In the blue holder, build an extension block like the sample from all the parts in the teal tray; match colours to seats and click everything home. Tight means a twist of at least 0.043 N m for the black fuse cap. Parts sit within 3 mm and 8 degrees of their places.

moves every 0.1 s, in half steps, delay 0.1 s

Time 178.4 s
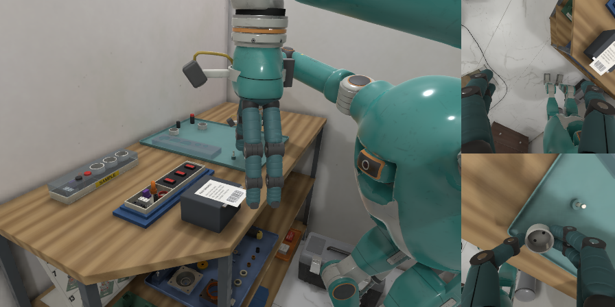C525 R520602470500600499479501598033t500475645i512524646m488526646e556535537 L507544334500600500489500599126t500575645i512426647m488426647e571505302

R415476443
R410480438502496501500
R408486437501496503500
R408488439499496502500
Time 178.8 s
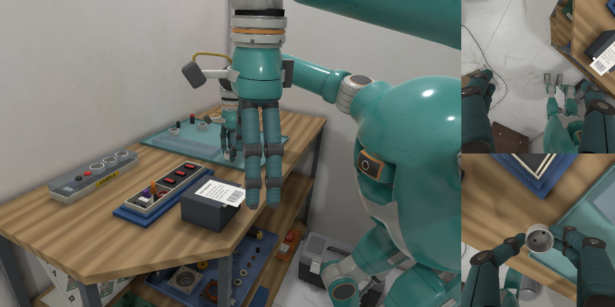C525 R501596458501600500477500597033t500475645i512524646m488526646e541536524 L507544334500600499489501599126t500575645i512426647m488426647e571505302

R408490439499496502500
R408492437
R408494437501498503500
R411494441501496503500e459500400
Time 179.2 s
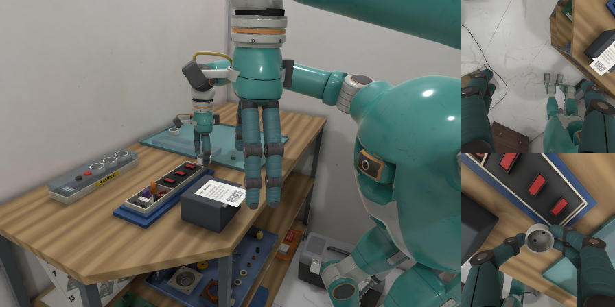C525 R479594443501600500474500597033t500475645i512524646m488526646e525539501 L507544334500600499489501599126t500575645i512426647m488426647e571505302

R417496446
R427500454499498502500
R440506463
R460516477
